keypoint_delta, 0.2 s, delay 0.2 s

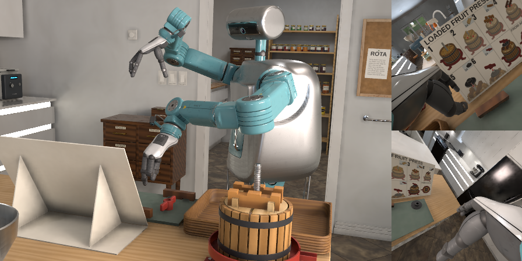R -165 83 1592, 0 100 0, -99 0 -14, 96, tips 15 -12 123, 21 106 124, 4 106 125. L -126 369 1245, -16 98 7, 36 -1 93, 18, tips 16 -24 124, 15 -71 125, 6 -43 74. Base. Camera 506, 0 18 98, 100 -3 0

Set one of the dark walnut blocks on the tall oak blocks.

R500500500500500500500500500 L475548529500501501496500493t500500500i500500500m500500500 B500500500
